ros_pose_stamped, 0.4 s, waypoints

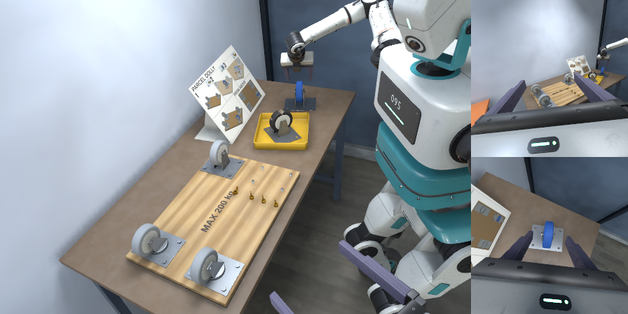R 225 -691 162, -16 -50 -85, -96 30 0, 86. L 460 406 427, 46 -89 -7, -89 -46 3, 128. Base. Camera 536 686 919, 2 -77 -64, -98 10 -15
right_pose: {position: {x: 0.2250, y: -0.6912, z: 0.1619}, orientation: {x: 0.571, y: -0.774, z: 0.162, w: 0.222}}
right_gripper: {position: 0.0863}
left_pose: {position: {x: 0.4605, y: 0.4061, z: 0.4266}, orientation: {x: 0.631, y: -0.370, z: 0.577, w: 0.363}}
left_gripper: {position: 0.1280}
base: {forward: 0.0000, left: 0.0000, turn_left: 0.000}

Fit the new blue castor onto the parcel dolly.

right_pose: {position: {x: 0.2216, y: -0.7088, z: 0.1323}, orientation: {x: 0.572, y: -0.773, z: 0.162, w: 0.222}}
right_gripper: {position: 0.0562}
left_pose: {position: {x: 0.4605, y: 0.4060, z: 0.4266}, orientation: {x: 0.631, y: -0.370, z: 0.577, w: 0.363}}
